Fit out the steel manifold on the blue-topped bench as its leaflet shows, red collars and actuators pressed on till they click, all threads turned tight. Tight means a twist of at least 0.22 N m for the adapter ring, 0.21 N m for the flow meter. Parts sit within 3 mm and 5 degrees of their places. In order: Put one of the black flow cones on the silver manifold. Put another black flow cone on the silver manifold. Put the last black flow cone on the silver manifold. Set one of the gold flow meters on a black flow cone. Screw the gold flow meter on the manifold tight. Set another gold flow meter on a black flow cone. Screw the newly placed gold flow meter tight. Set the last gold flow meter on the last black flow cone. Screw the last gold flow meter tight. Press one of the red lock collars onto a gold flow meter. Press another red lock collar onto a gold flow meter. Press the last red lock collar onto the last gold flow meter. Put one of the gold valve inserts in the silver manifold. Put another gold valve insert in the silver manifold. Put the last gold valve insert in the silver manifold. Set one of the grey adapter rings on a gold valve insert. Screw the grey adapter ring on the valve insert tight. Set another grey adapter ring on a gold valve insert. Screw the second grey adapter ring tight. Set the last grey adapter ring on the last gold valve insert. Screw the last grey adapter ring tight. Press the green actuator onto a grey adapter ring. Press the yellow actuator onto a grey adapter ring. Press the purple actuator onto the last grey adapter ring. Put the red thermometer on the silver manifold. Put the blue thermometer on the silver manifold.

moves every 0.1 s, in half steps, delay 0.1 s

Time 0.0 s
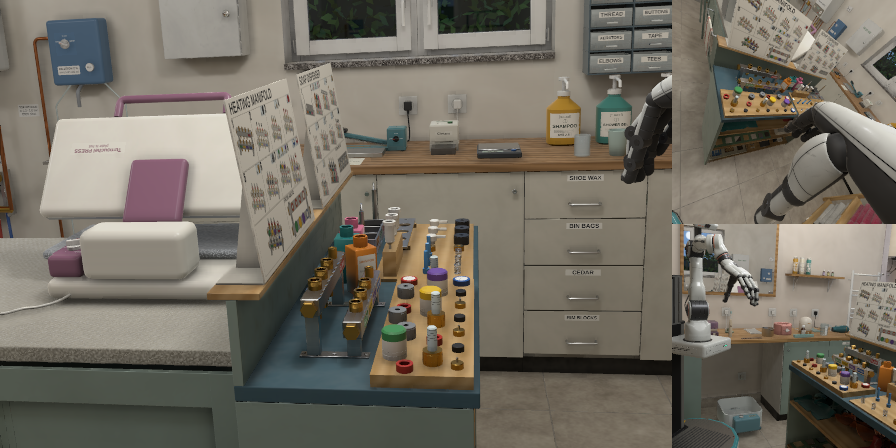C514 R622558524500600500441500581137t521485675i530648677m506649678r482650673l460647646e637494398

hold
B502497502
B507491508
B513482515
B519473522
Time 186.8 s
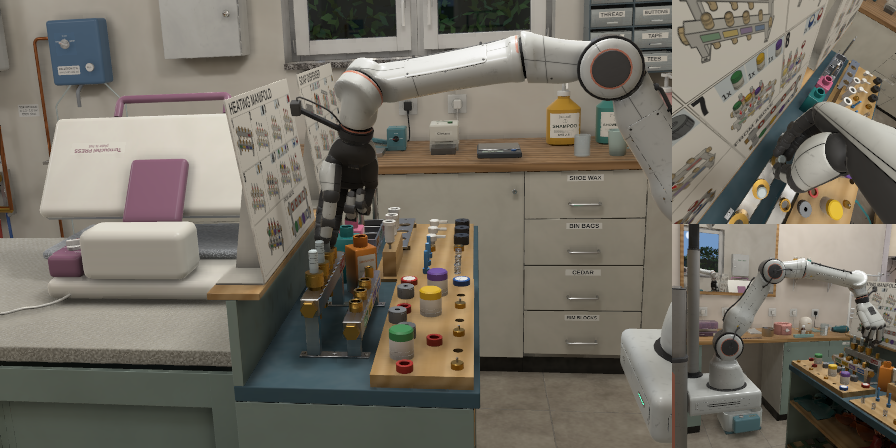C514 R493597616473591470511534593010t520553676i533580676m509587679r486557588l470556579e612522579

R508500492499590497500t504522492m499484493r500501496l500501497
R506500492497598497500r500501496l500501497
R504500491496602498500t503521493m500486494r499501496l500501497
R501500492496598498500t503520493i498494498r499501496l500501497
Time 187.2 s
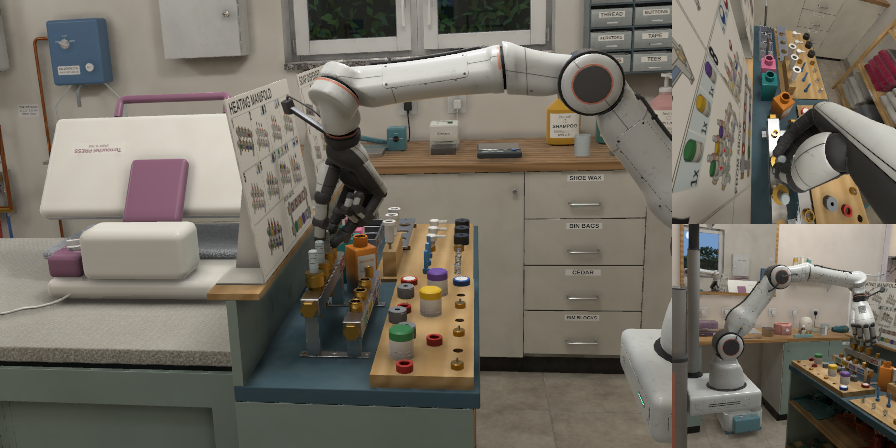C514 R493597616460592496571533562009t521553676i533580677m508586678r486558583l470558575e600530577

R499500491496586498500t503519493m500487494r499501497
R500500496496552500500i499495498r500502498l500501498
Rt502518494m499488495l500501499
R503500499497502501500t502517494i499495498r500502499
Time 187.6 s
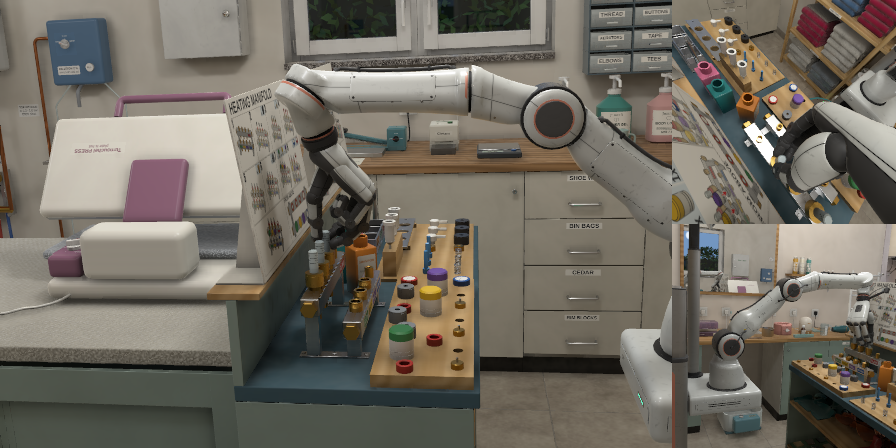C514 R493597616463592512590533527009t521553676i533580677m509586678r486560580l469559573e590540578

hold
hold
R503498499499498502500t502513496i499497499m500491496
R503498499499490502500t501505499i500499500m500497499
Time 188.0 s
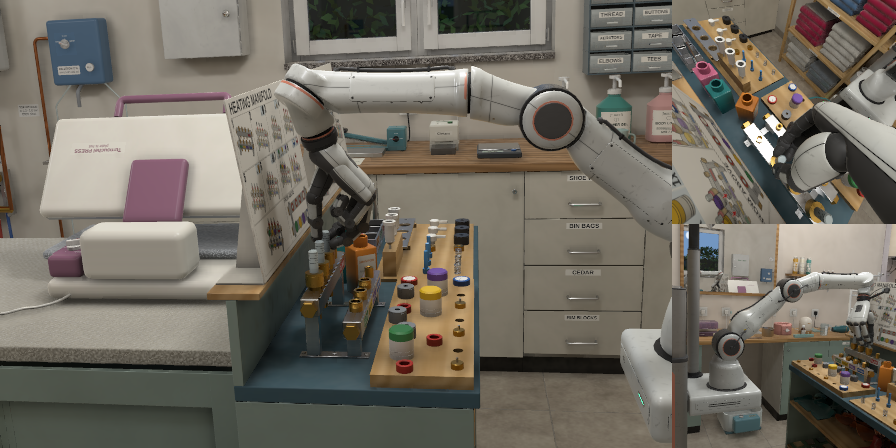C514 R493597616463592512590533527010t521552676i533580677m509586678r486561579l469559572e589540578

R503498503497458501500t500499500i500501500m500501500
R503498508497424501500i500501500m500502500
R502498510499406502500t499499500
R503496508501396503500
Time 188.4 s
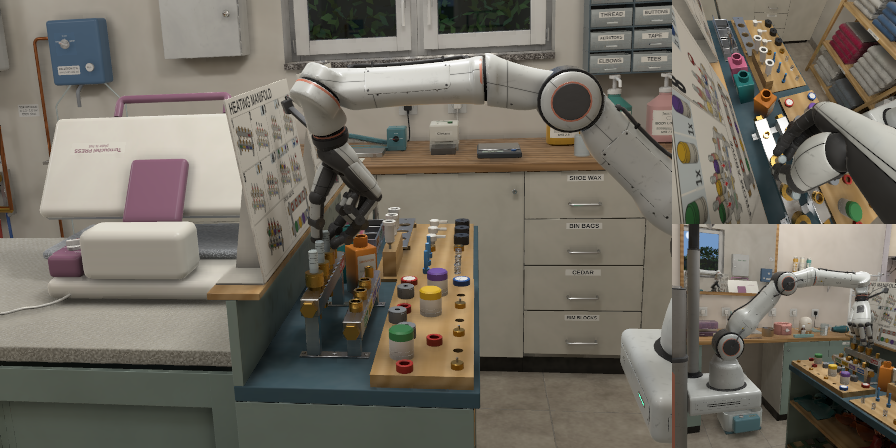C514 R493597616462592492567534566013t521551676i534582677m509587678r486561579l469559572e600530578

R501496507501400503500m500499500
R501496509501406503500
R498496506501414503500i500499499
R498496506501422503500
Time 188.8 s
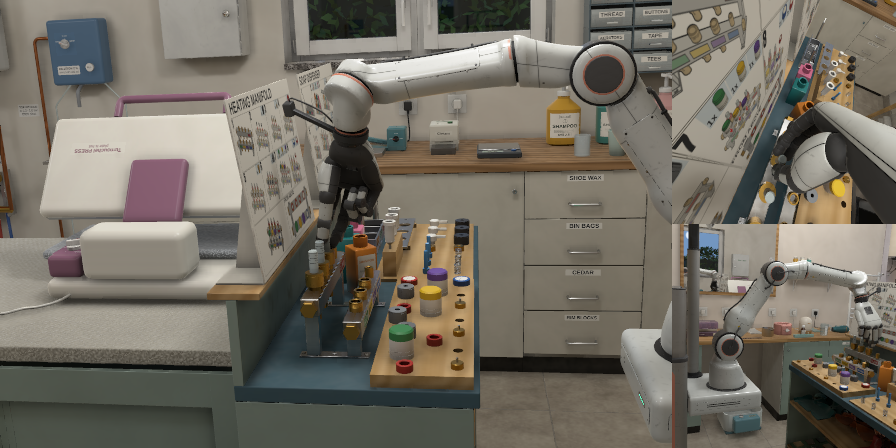C514 R493597616474592470514535593013t521550676i534582677m509587678r486561579l469559572e610523579

R498496504501428503500
R497496503501432503500
R497496503501436503500
R497498501499444502500
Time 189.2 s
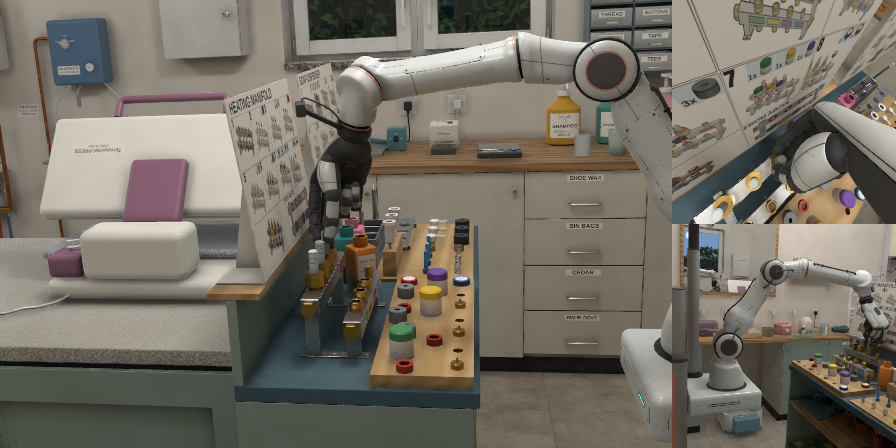C514 R493597616496592460459535584013t521550676i534582676m509587679r486561579l469559572e612523583

R497498501498466504500i499499500
Rr501500500l499500500
hold
hold
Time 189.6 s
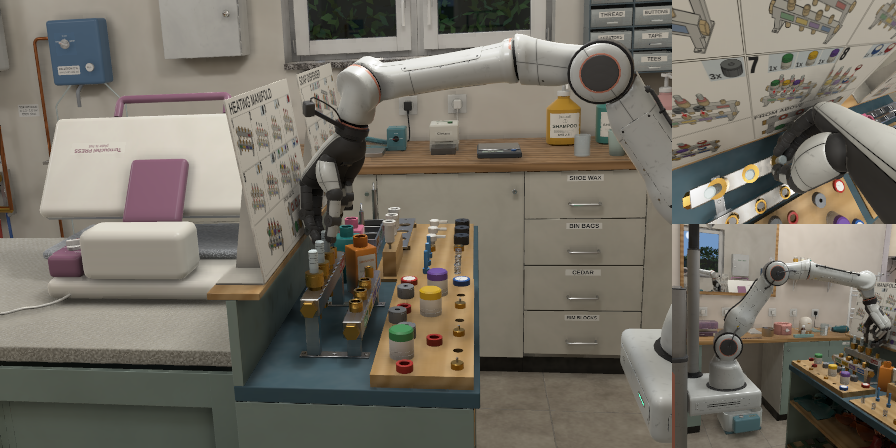C514 R493597616501591459446535577013t521550676i533582677m509587679r487561579l468559572e612523584

Rt501499500i501502501m500496499r499496514l502496513
R504498500500506500500i501500501m500494499
R504498500500528500500i501499501m500499499
R508498497500550500500t501505499i499500500m500497498l501500502
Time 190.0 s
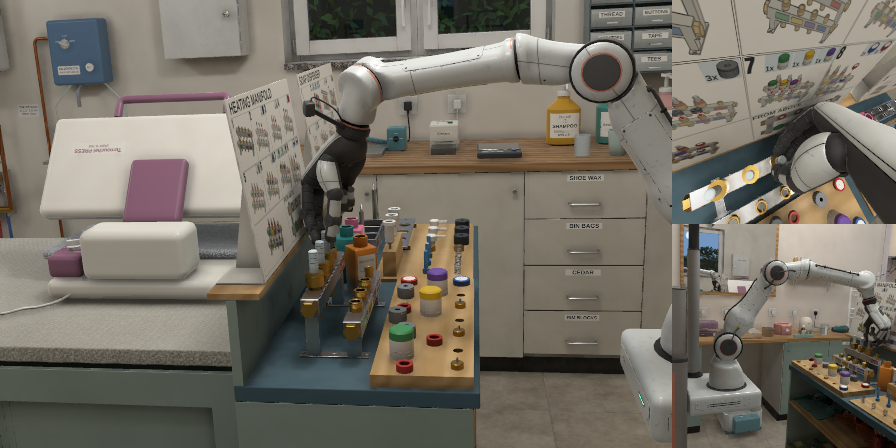C514 R493597617497591459454535582014t521549676i534582678m509586679r486557593l470555585e613523583

R509498495500560500500t501516495i498496498m500492496r500501497l501501497
R509498495501566498500t502524492i498492497m499487495r500500496
R506498496501570498500t503525491i498490496m499485494r500500496l501501496
R507500494499576497500r500500496l501501496
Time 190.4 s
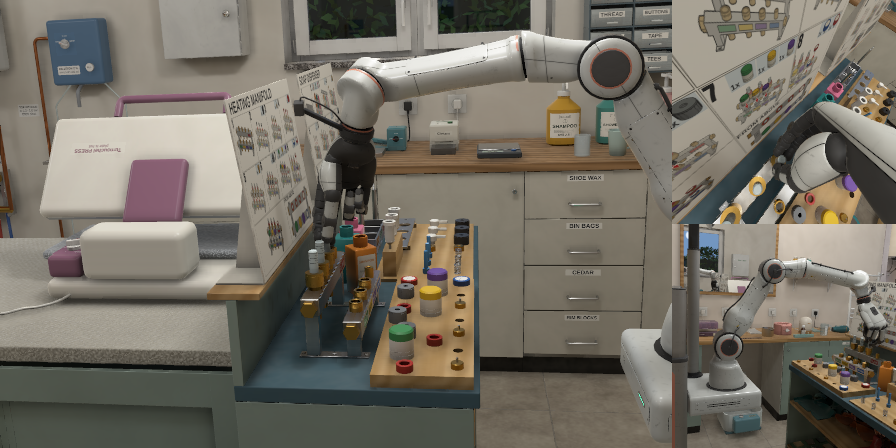C514 R493597616480591465492534594010t521553676i533581677m509586678r486557590l470556582e614521580

R507500494499582497500i499492497r500500496
R506500492499588497500t504523492r500501496l500501497
R504500491497596497500i499493498r500501496l500500497
R502500490496602498500t504522492i498494498r500501496l500501497
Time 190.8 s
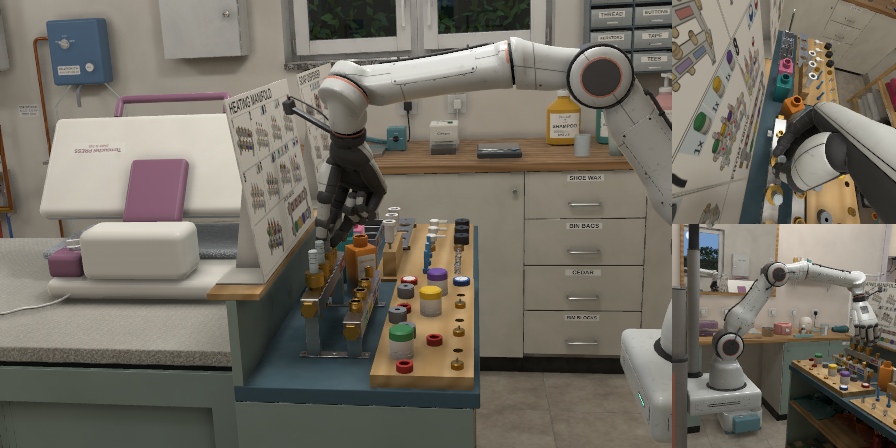C514 R493597616463592485550533580009t521553676i533580677m509586678r486557585l470558578e608524578

R501500492496600498500t503520493m499486494r500501496l500501497
R501500492496588498500t503519493i499495498l500501497
R500500496497552501500t503518493m500487494r499502498l500501497
Rt503518494m500488495r499502498
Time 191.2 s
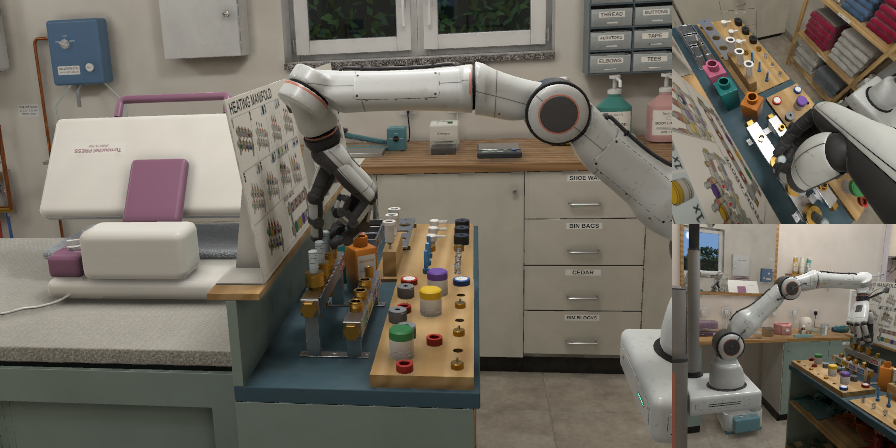C514 R493597616462592512590533530009t521553676i533580677m508586678r486558581l469559574e591538578

Rt503515495i499497499m500489495
R502500501497500501500t503517495r500502499
Rt503519494i499496499m499488495
hold
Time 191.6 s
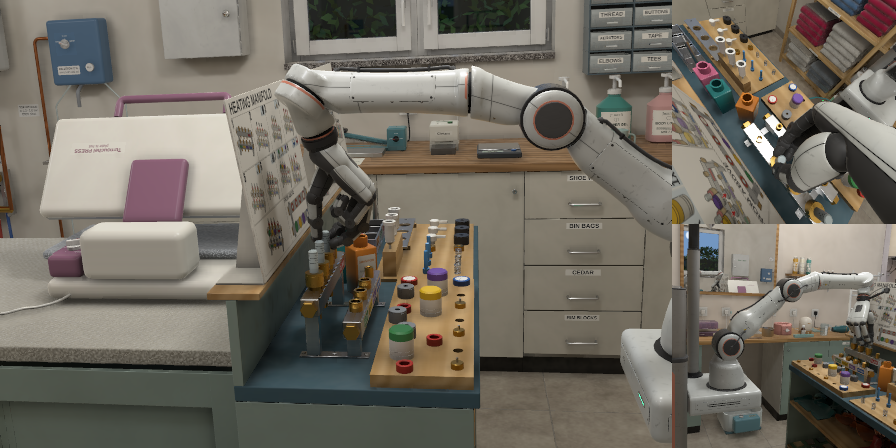C514 R493597616463592512590533527010t521552676i533580677m509586678r486561579l469559572e589540578

Rt502514495i499497499m499491496
R503500499499498502500t501505499i500499500m500497499
R502500501499492502500t500499500i500501500m500501500r500499500
R503500503499460502500t500499500i500502500
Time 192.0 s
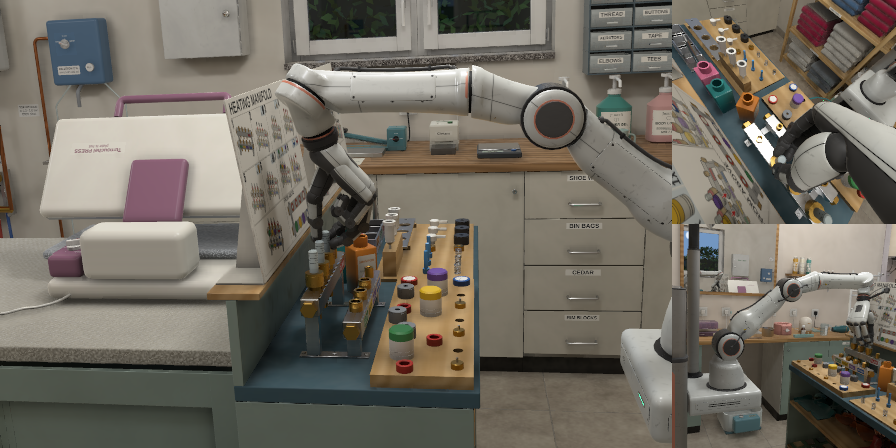C514 R493597616462592511589533530011t521551676i533581677m509586678r486561579l469559572e590539578

R504500506499426502500t500499500m500502500
R505496509499404502500
R502494510500396500500
R501494507500400500500m500499500
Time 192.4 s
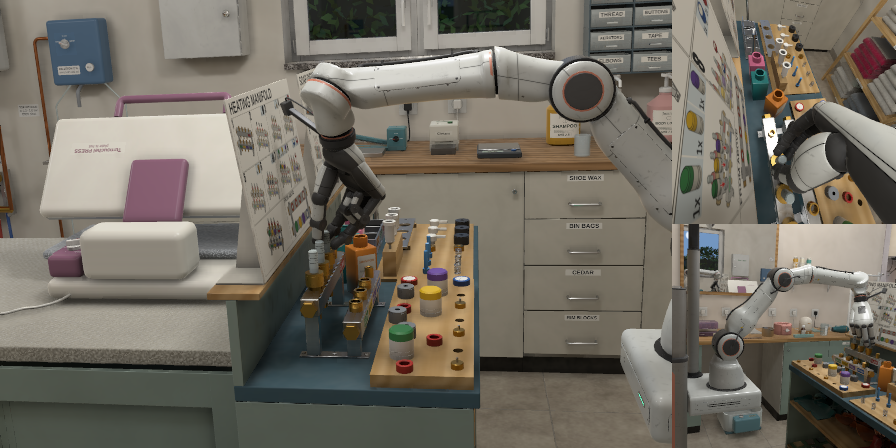C514 R493597616464592484552534578014t521550676i533583677m509588678r486560580l469559572e604527578

R500494506501406503500
R498496506500414504500
R498496506501422503500i500498499
R498496504501430503500
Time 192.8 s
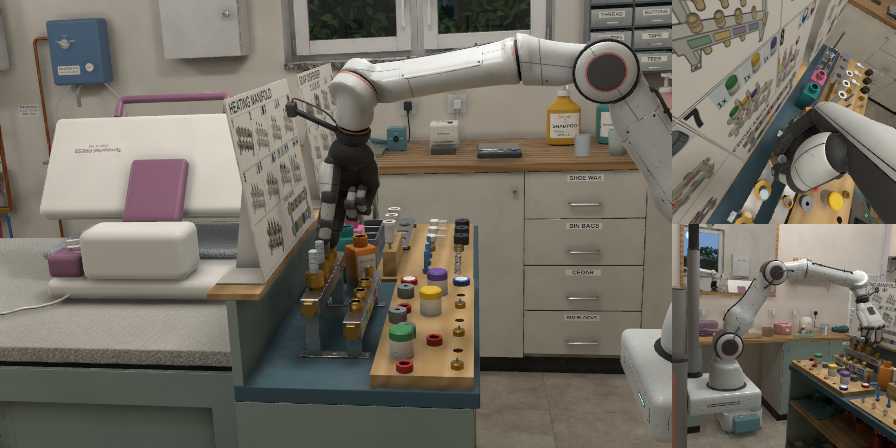C514 R493597616479592466500535594014t521550676i533583677m509587678r486560580l469559572e611523580

R497496503501434503500
R497496503500438504500m501499500
R497496501500444504500
R498496499501466503500i499499500l499500500
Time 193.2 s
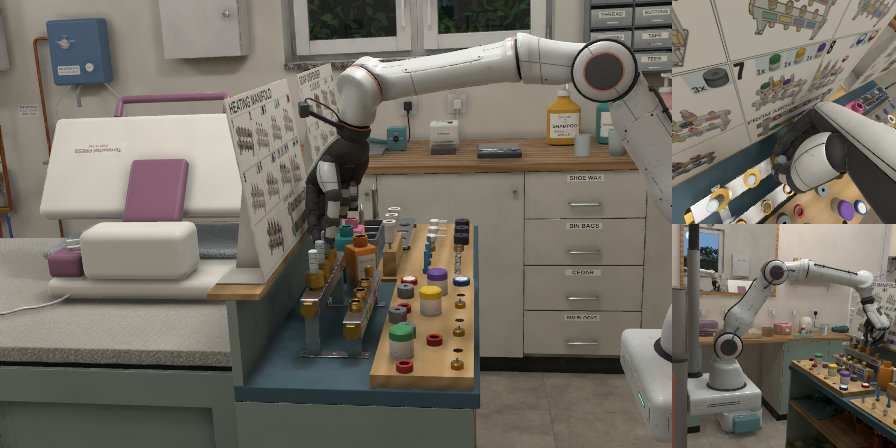C514 R493597616500592460451535580014t521550676i533582677m510587679r486560580l469559572e612523584

R500496500499488502500
hold
Rm499499499
R503498499t500500499l501500500
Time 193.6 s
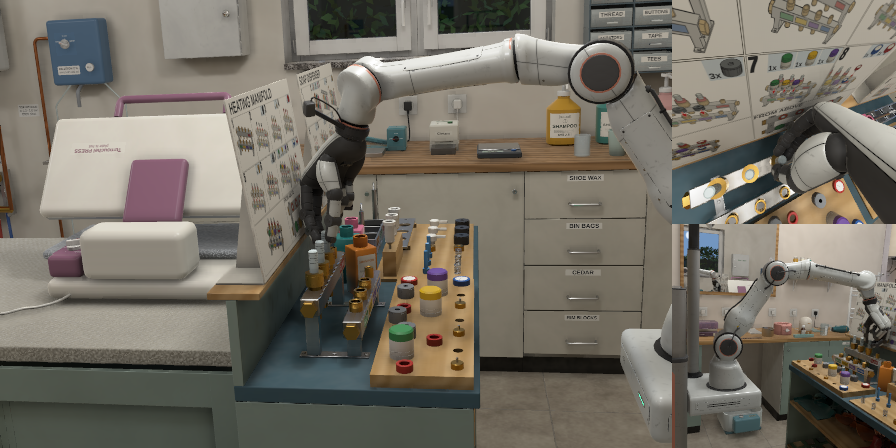C514 R493597616501591459446535577014t521550676i533582677m510587679r486560579l468559572e612523584

hold
Rt501507498m500495498r500497513l502496511
R503498499500502500500t502515496i500496499m500491497r500498509l502497508
R504498500500516500500t502523493i499492497m499487495r500500503l501499503
R505498498500540500500t502521493r500501496l501501497
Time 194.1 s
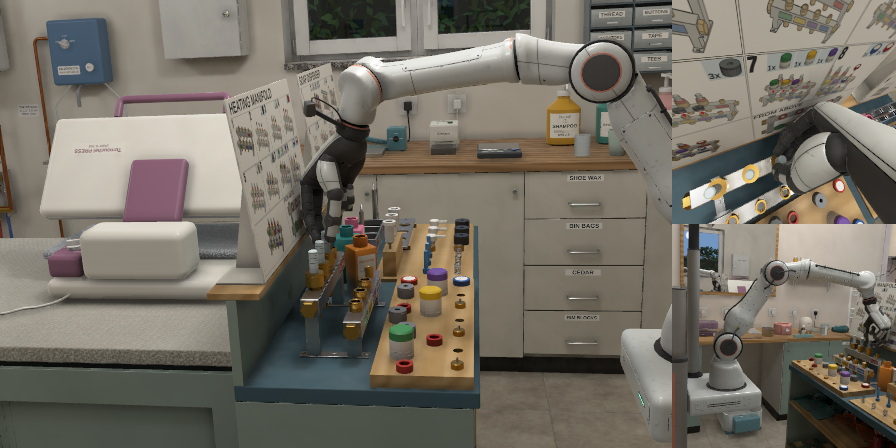C514 R493597616500591459448535578011t521552676i533581677m509587678r486558589l469556580e612523584

R507498499500556500500i499494498l501501497
R510500498501562498500m500486494r499501496l501501497
R508500497499566497500t504522492i499494498m500485493l500501497
R508500497497572497500t504524491i499492497m499484493r499501496l500501497
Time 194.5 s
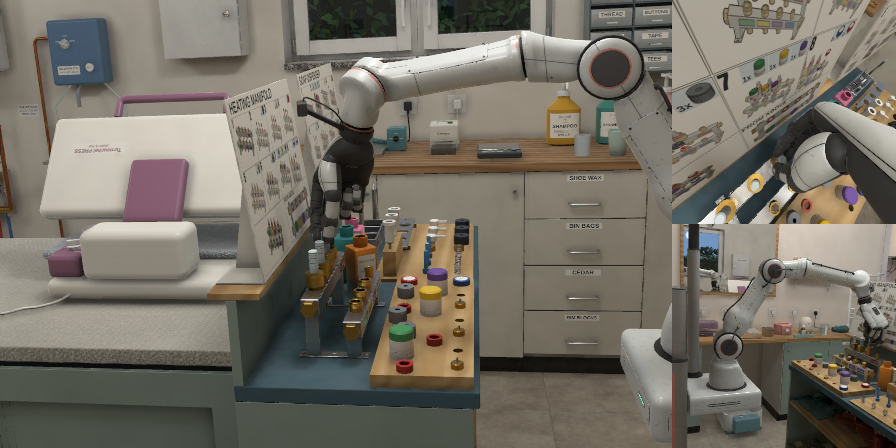C514 R493597616485592463479534592010t521553676i533580676m509587678r486559584l470557576e614521581

R509500495497578497500m499483492r500501497l500501498
R507500494499584497500i498493498m499484493r500502497l500501498
R508500492497592497500i498494498l500501499
R506500492496600498500t504523492
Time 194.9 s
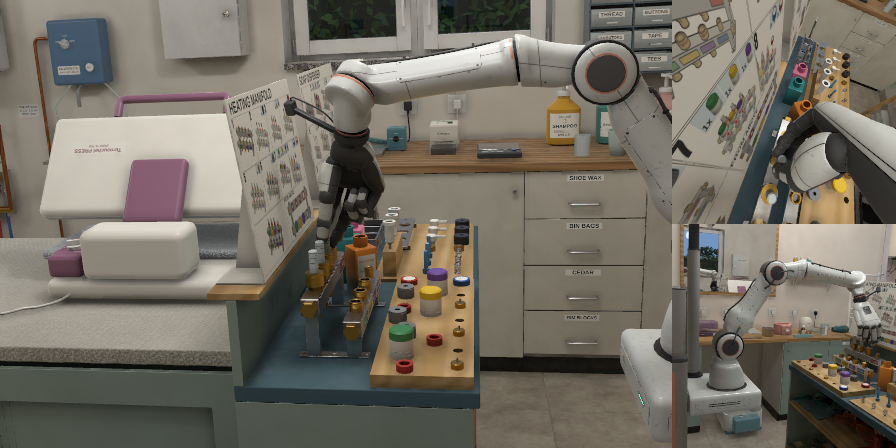C514 R493597616465592481542533584009t521553676i533579676m510587678r486561580l469559573e606526577

R504500491496600498500
R501500492496594498500t504522492i499495498m498485493
R500500494496572500500t503521492m499486494
R502500496496534500500i499496498
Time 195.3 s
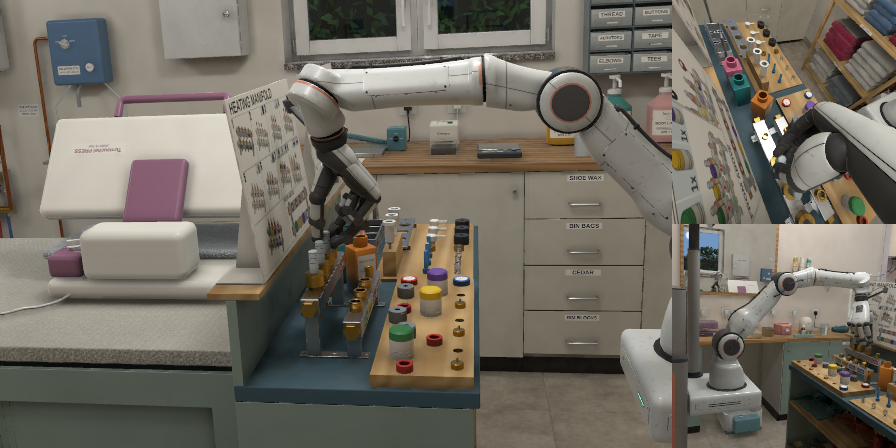C514 R493597616462592510588533534009t521552676i533579676m509586678r486561579l469559572e591539578

hold
Rm499487494
R503500499
Rt502511496i499498499m499493497
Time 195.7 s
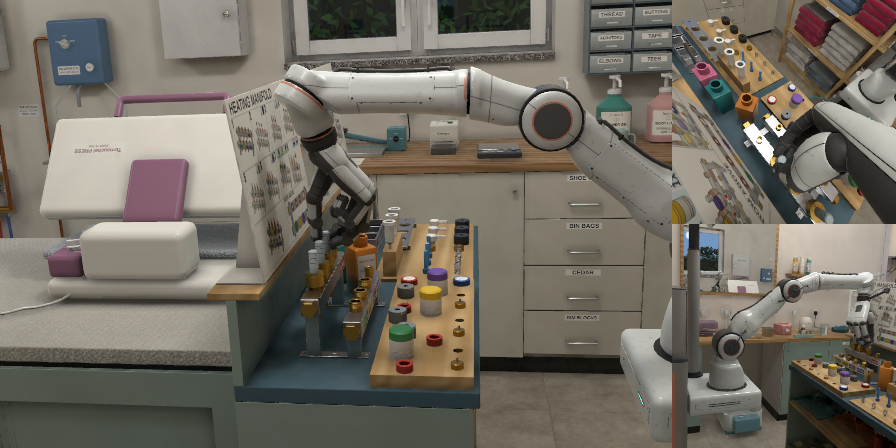C514 R493597616463592513591533527010t521552676i533579676m509586678r486561579l469559572e589541578

R503500499499496502500t500499500i500500501m501500500
Ri500501500m500501500
R503500499497496501500t500499500i500502500m500502500
R502500501497476501500t500499499i500502499m500503500
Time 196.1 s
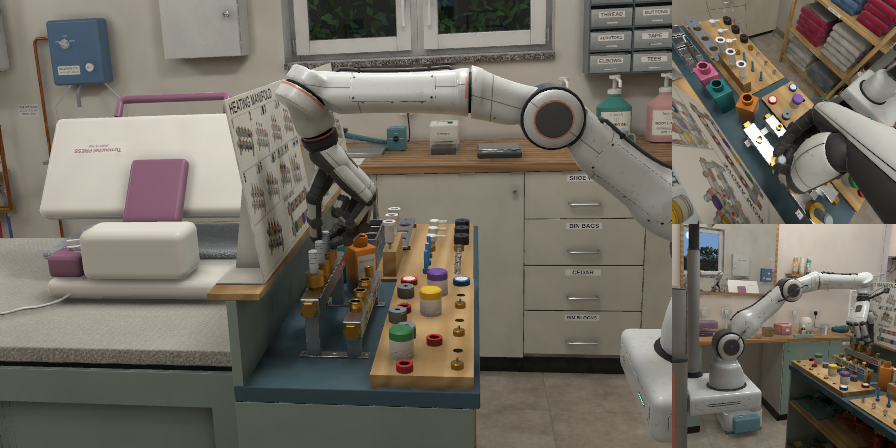C514 R493597616463592512590533528013t521550676i533581677m510586678r486561579l469559572e590540578

R504498506499438502500t500498500i500502500m500503500
R505494509499410502500i500502500m500501500
R502494510499398502500i500501500
R501496509499398502500t500499500r500499501l500499501
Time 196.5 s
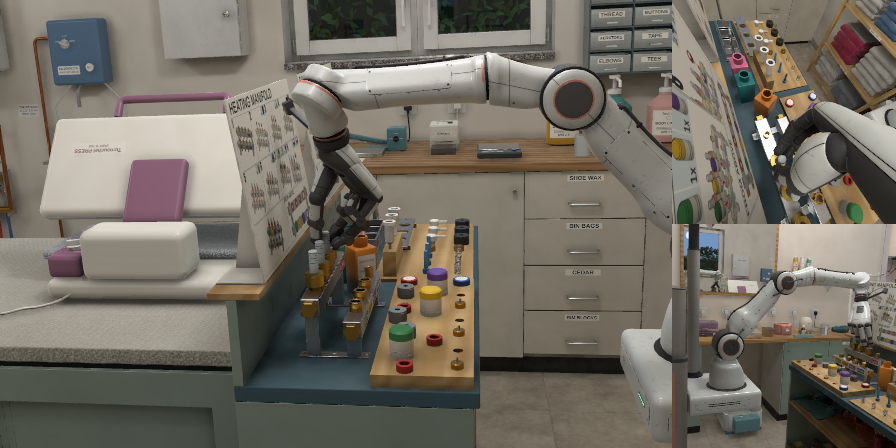C514 R493597616461592492567534566018t521548676i533584676m509589678r486561579l469559572e603528578

R499496508499402502500t500498500i500501501r500498506l501498505
R500494506501410503500i500502501r500499505l500499504
R498496506501418503500r500500505l501500504
R498496506501426503500i500502501r500501505l500500504
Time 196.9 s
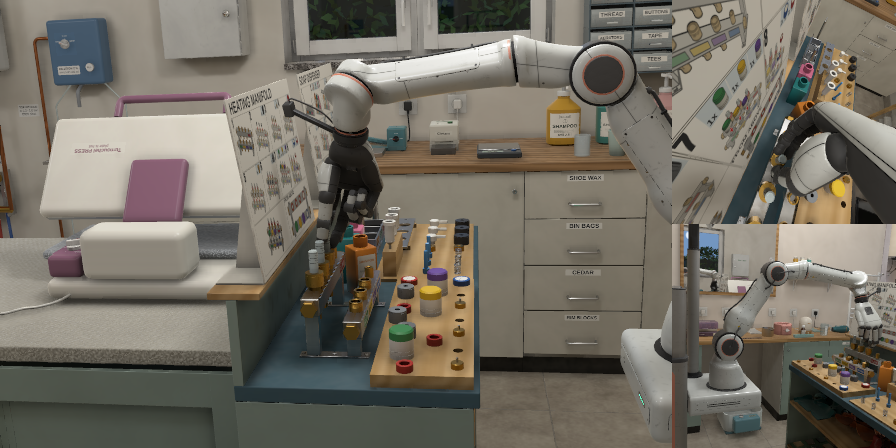C514 R493597616477592468507535593020t521546676i533585677m509589678r486559584l469558576e612523580

R496496505501430503500r500500503l501499502
R497496503500434504500t500499501r500500503l500500502
R497496503500436504500i500501500r500500503l500500502
R498496504501452503500r500500503
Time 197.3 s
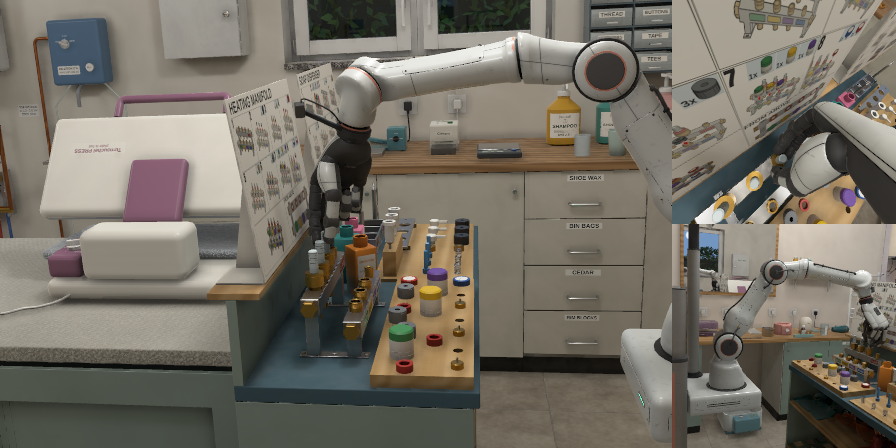C514 R493597616496591460460535584022t521545677i533587678m509589678r486560589l469557580e612523583

R499496502501478503500r500499502l501500502
Rr500499502l501500502
hold
R502498501499500502500r500499501l500499501
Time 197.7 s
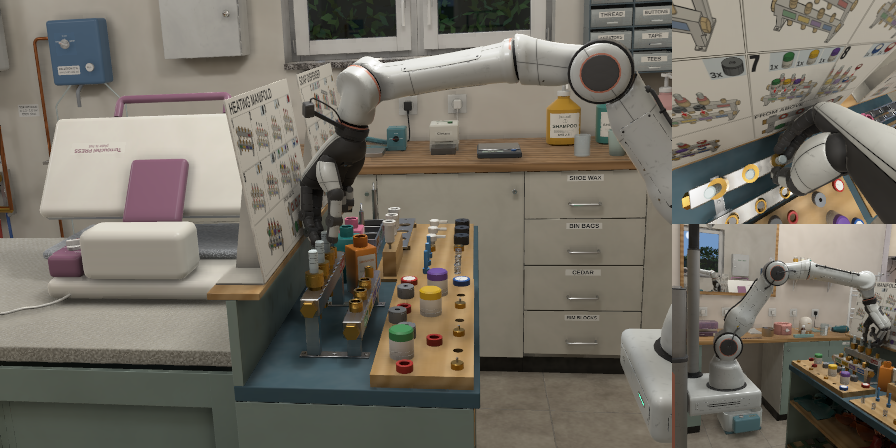C514 R493597616501592460447535577023t521545677i533588678m509589678r486559592l469557582e612523584

Rr500499501
Rr500499501l501499501
Rt500506500i500495500m500495500r500499501l501499502
hold
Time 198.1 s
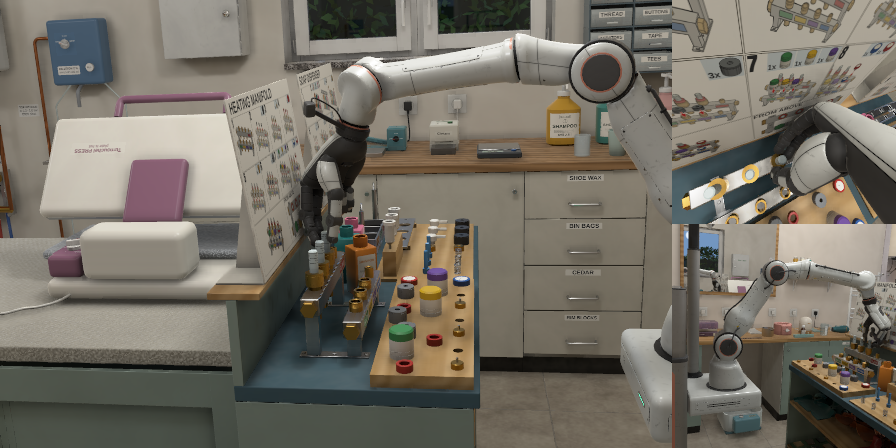C514 R493597616501591460447535577022t521545677i533588678m509589678r486558593l469556584e612523584

R503498499500502500500t500506500i500495500m500495500
R503498499t500503499i500499500m499498499
R503498497500516500500t501509497i500497499m499495498r500500497l500500498
R505498498500540500500t502516494i499494497m499491495r500500496l501500496
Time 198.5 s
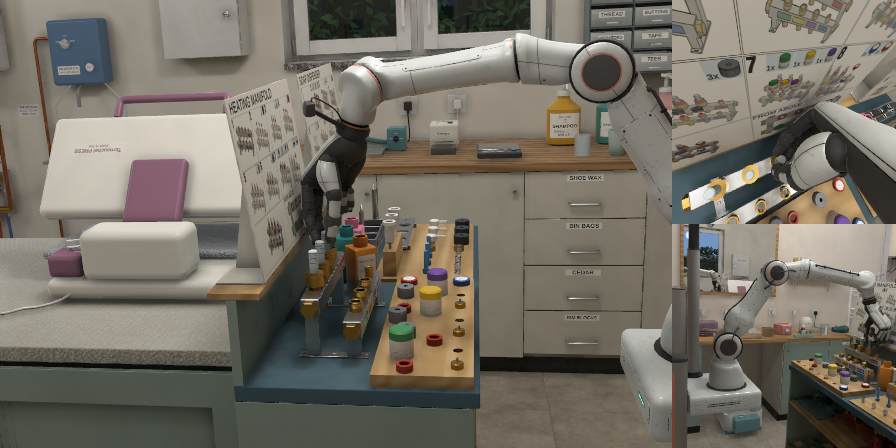C514 R493597617500591460449535579013t521550677i533583678m509586679r486557594l470556585e612523584

R508498497500556500500t502517494r500500496l501501496
R508498497500564500500t503517494i499495498m500489495r500500496l501501496
R508498497501568498500t503519493i499494498m499487495r500500496l501501496
R508498497499570497500t504521492i498493498m499485494r500500496
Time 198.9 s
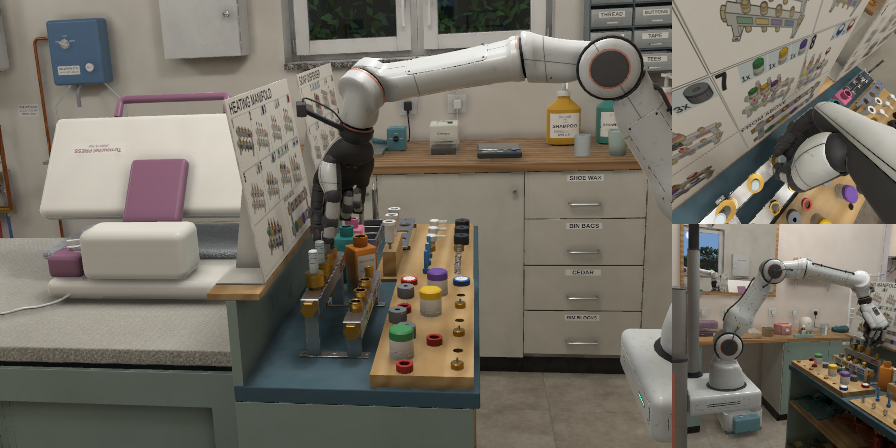C514 R493597616485591463480534592010t520553676i533581677m509587678r486557589l470556580e614521581

R507498494499578497500r500501496l500501497
R507498494499584497500r500501496l500501497
R508498492496592498500m499486494r500501496l500501497
R506498492496600498500
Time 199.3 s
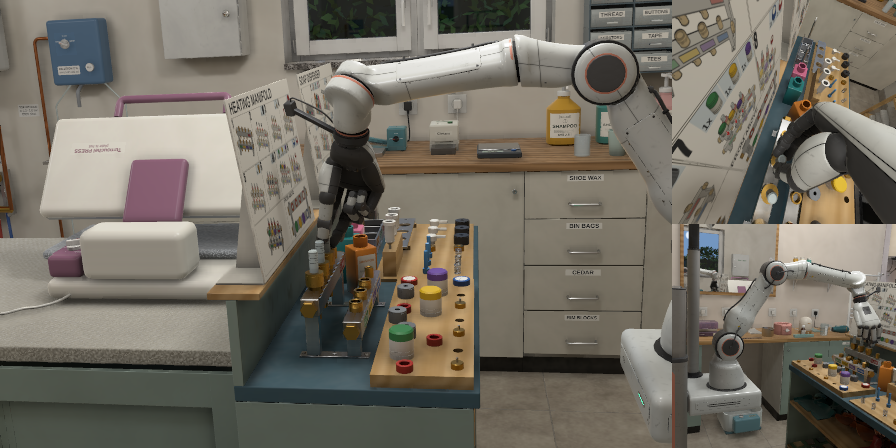C514 R493597616465592482543533584009t520553676i533580677m509587678r486558583l470558576e606525577

R504498491496600498500t504520493i499494498r499501497l500501497
R501498492496594498500
R500500494496568500500
R502500496496532500500t503519494m500488495r500502499
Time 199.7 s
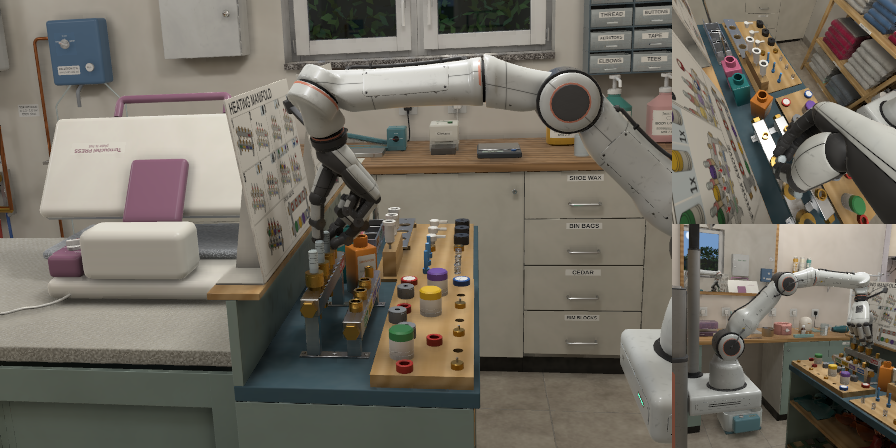C514 R493597616461592507585533540009t520553676i533580677m509586678r486559580l469559573e594536578

Rt503518494i499495498
Rr500502499
hold
Rt501509497i500498499m500494498
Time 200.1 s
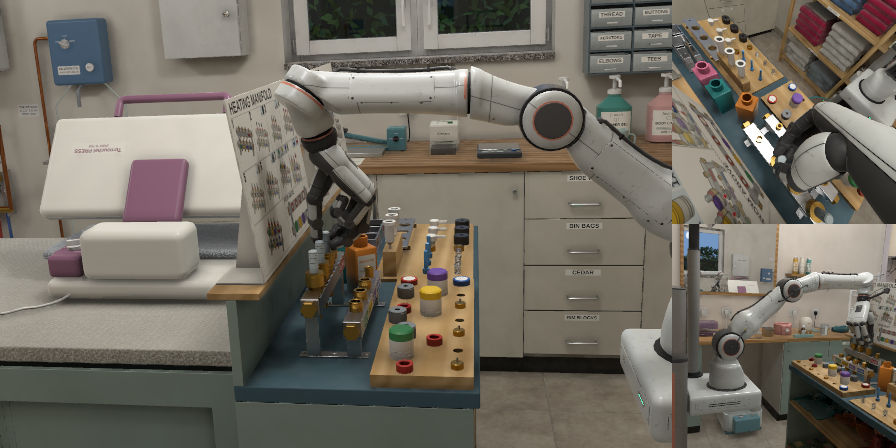C514 R493597616463592512590533527010t521553676i533580677m509586678r486560579l469559572e589540578

Rt499500500i500500501m499500500r500499500
R504498502499476502500t500499500i500501500m500501500
R504498506499438502500t500499500i499502500m500502500
R505498509499410502500
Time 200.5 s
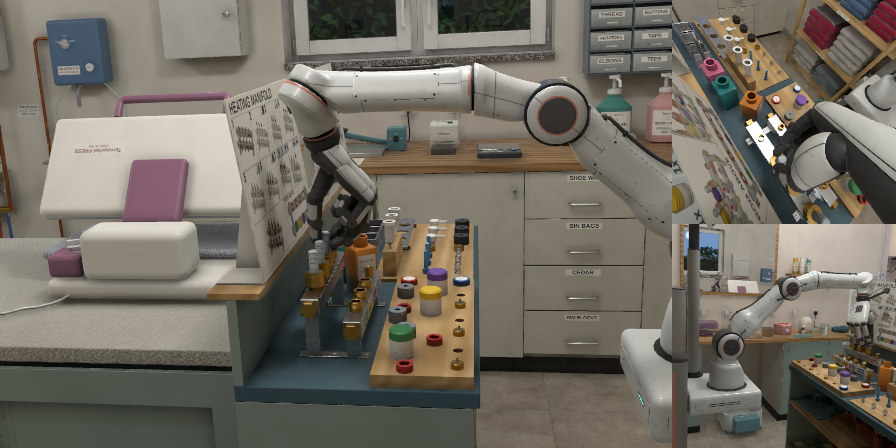C514 R493597616461592504583534545013t521551676i533582677m509587678r486559579l469559572e595535578

R505498509499398502500
R501496507500398500500m500499500
R501496507502400501500i500499500m500498500
R500496506501410503500
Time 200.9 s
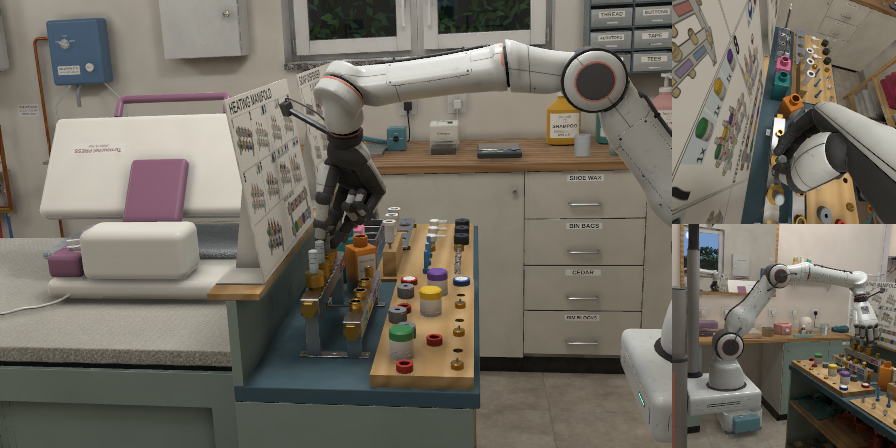C514 R493597616470592475529534589014t521550676i533583677m509587678r486559579l469559572e608524578

R500496504499418502500
R498498504501424503500
R497498503500432504500i500498499
R497496501500434504500
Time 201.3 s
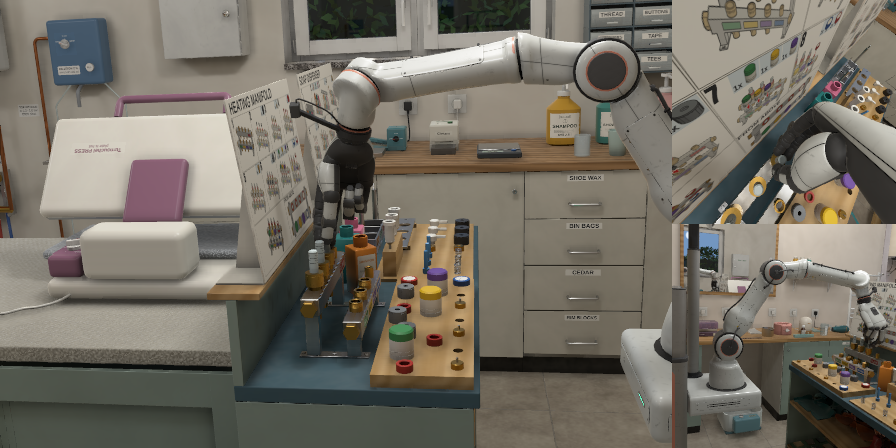C514 R493597616489592462476535591014t521550676i533583677m509587679r486559579l469559572e612522581

R497498501501436503500
R499498502499454502500m500498499
R500498500498476504500
Rl499500500
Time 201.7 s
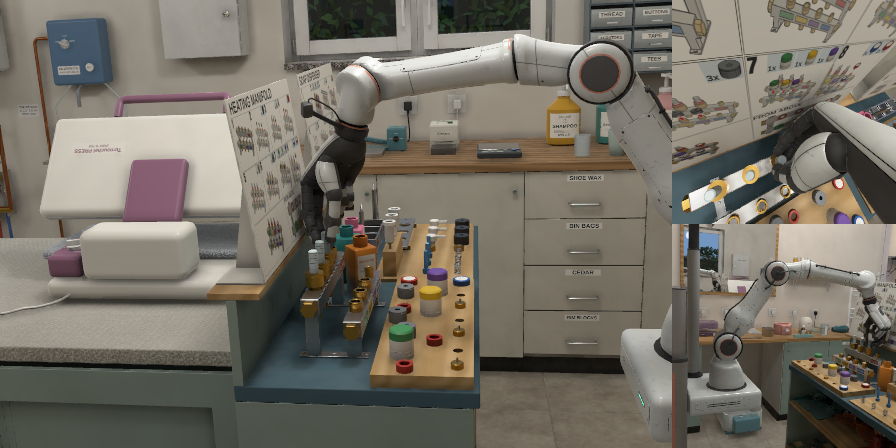C514 R493597616502591459447535577013t521550676i533582677m509587678r486559579l469559572e611523584

hold
hold
R503498499500502500500t502509498m500494498r500498513l502497511
R503498499500506500500t503520493i499494498m499489495r500499509l502497508
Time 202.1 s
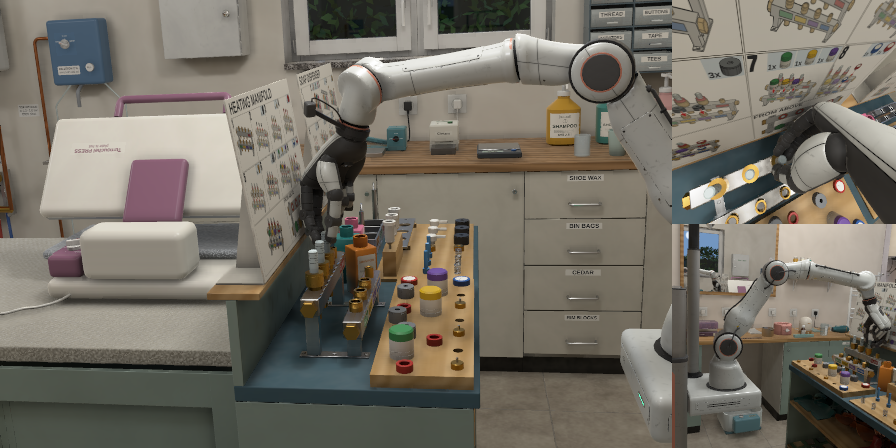C514 R493597616501591459447535577012t521551676i533582677m509587678r486558582l468558574e612523584

R504498500500526500500t504529489i498489496m499484493r499500503l502499503
R507498499500550500500t503527490l501501497
R508498497500562500500i499491497r500501496l501501497
R508498497499566497500t504525490i499492497r500501496l501501497
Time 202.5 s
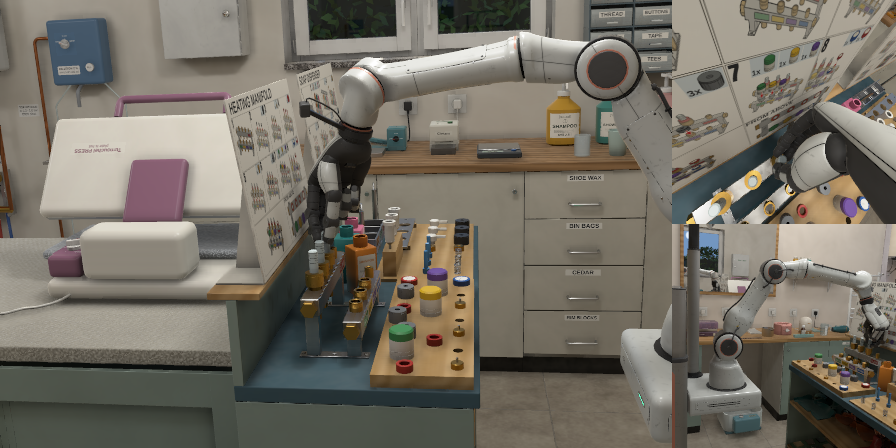C514 R493597616490592461468534588009t521553676i533580676m509587678r486558585l470557577e613522582

R508498497499568497500t504524491i499493497m499484493r500501496l500501497
R508500497499572497500t504522492i498494498m499485493r500501496l500501497
R507500494497582497500l500501498
R507500494496590498500t503521492r499502498l500501498
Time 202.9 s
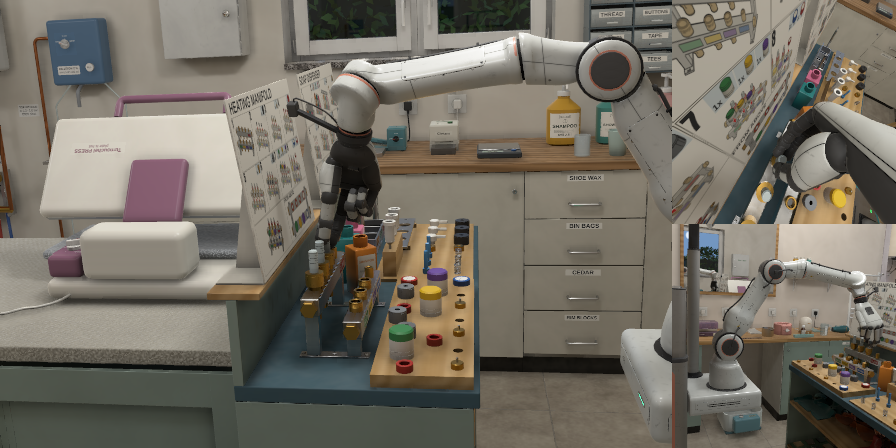C514 R493597616469592476527533590009t521553676i533580676m509587678r486560581l469558573e610523578

R506500492496596498500t503520493i499494498m499486494
R504500491496600498500
R501500492496598498500i499495498
R501500492496586500500t503519493
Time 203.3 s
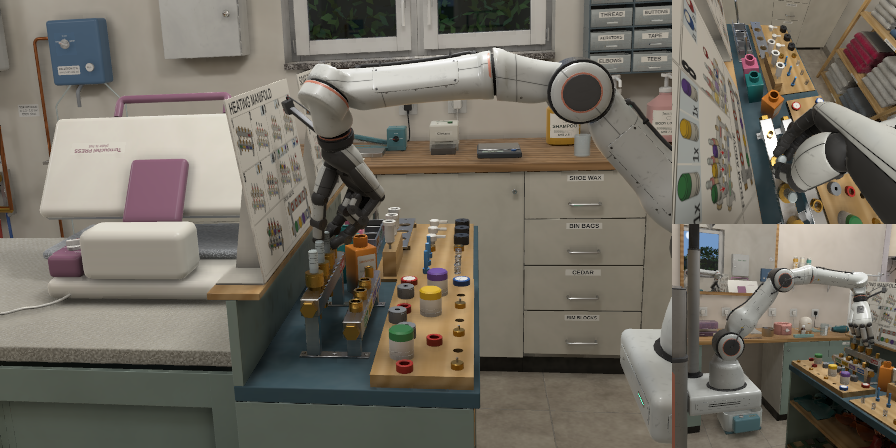C514 R493597616460592505582533547009t520553676i533580676m509587678r485561580l469559572e596534577

R502500494496550500500
R503500499496516500500
hold
hold
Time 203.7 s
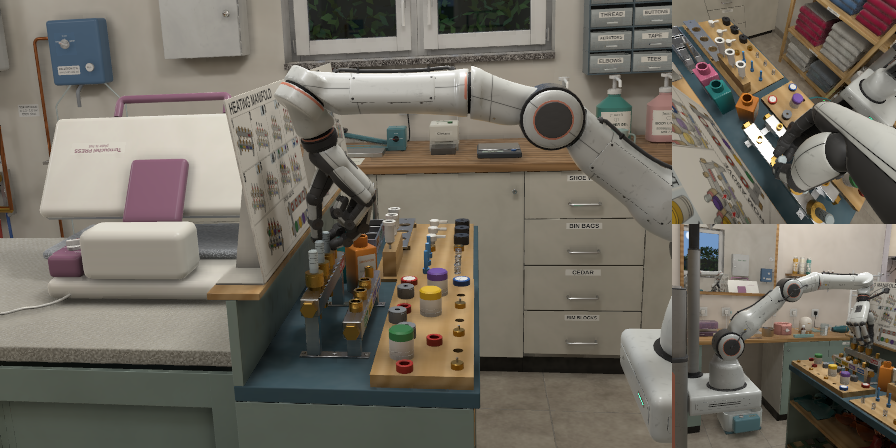C514 R493597616463592513591533527010t521552676i533580676m509586678r485561580l469559572e589540578

Rt502515495i500497499m500491496
R503498499497490501500t501505499i500499500m500497499
R503498503497458501500t500499500i500501500m500501500
R504498506497422501500
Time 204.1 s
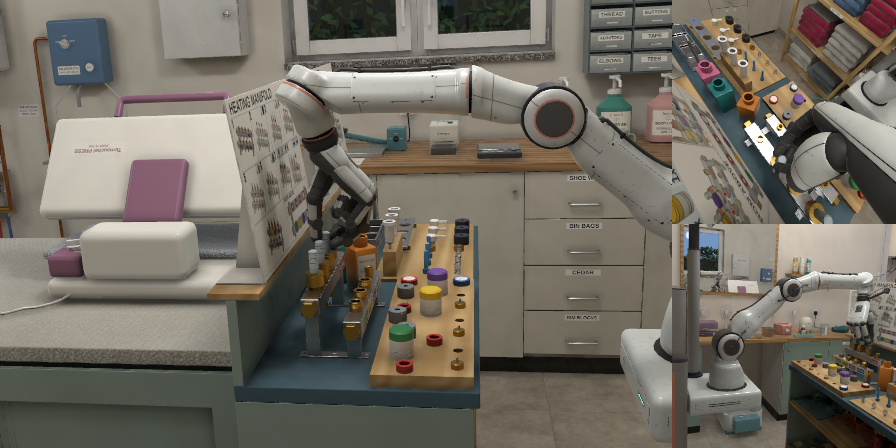C514 R493597616462592507586533538011t522551676i533581677m509586678r485561580l469559572e592537578

R503498508499400502500t499499500m500501500
R503498508499396502500
R501496507499398502500m500499500
R499496508501404503500
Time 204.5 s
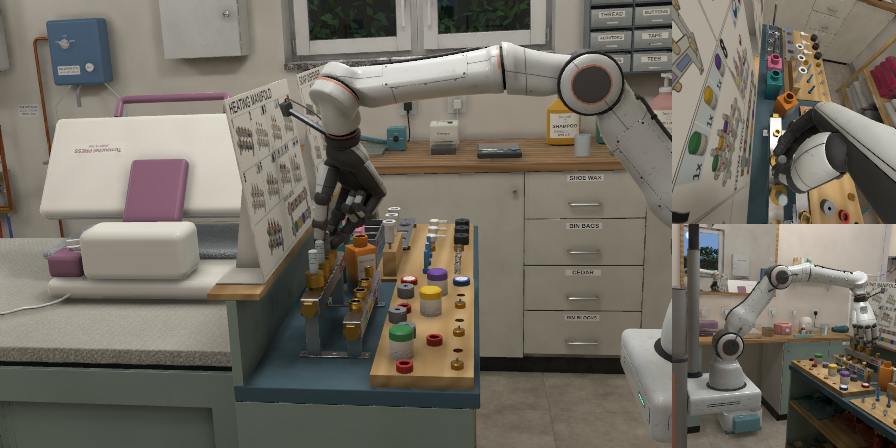C514 R493597616468592477538534586014t521550676i533582677m509587678r485561580l469559572e607525578

R498496506501414503500
R498496504501422503500
R498496504501428503500t500501499r501500500l499500500
R497496501500432504500
